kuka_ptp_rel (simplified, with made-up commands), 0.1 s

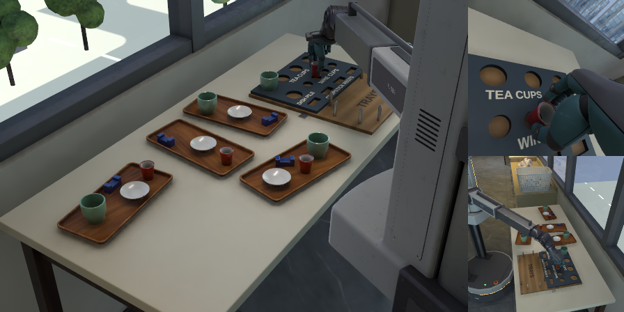R joints 24 83 308 7 -47 -12, 873 -333 882, -1 -1 -100, 97 -25 -1, 27, tips 15 25 121, 24 67 123, 6 68 123, -8 29 64, -17 31 56. Torso joints 680. Base. Camera -565 811 1755, 72 -42 -56, -51 -86 -2

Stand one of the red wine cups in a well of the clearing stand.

PTP_REL {A1 0.01, A2 -0.17, A3 0.2, A4 0.02, A5 0.17, A6 -0.03}
GRIP(12.3)
